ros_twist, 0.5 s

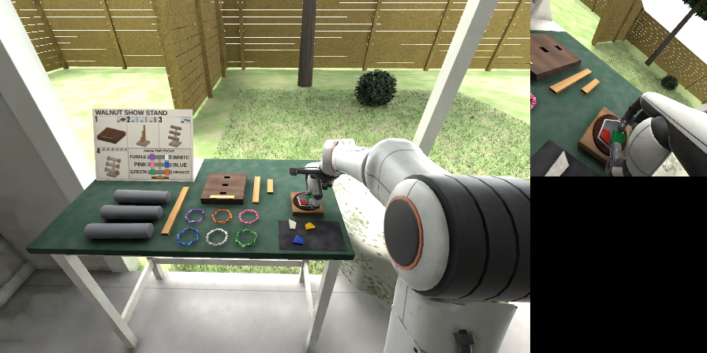R 692 25 48, -1 0 -100, 100 6 -1, 14, tips 24 41 155, 25 89 157, 9 64 89, -14 60 80, -31 59 72. Base. Camera 29 160 618, 81 4 -58, 5 -100 0

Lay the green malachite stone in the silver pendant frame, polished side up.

twist: {linear: {x: 0.001, y: 0.000, z: -0.009}, angular: {x: 0.02, y: -0.02, z: -0.03}}
gripper: {position: 0.000}
thumb: {thumb_x: 0.000, thumb_y: 0.000, thumb_z: 0.000}
index: {index_x: 0.000, index_y: 0.000, index_z: 0.000}
middle: {middle_x: 0.000, middle_y: 0.000, middle_z: 0.000}
ring: {ring_x: 0.000, ring_y: 0.000, ring_z: 0.000}
little: {little_x: 0.000, little_y: 0.000, little_z: 0.000}
cmd_vel: {linear: {x: 0.000, y: 0.000}, angular: {z: 0.000}}
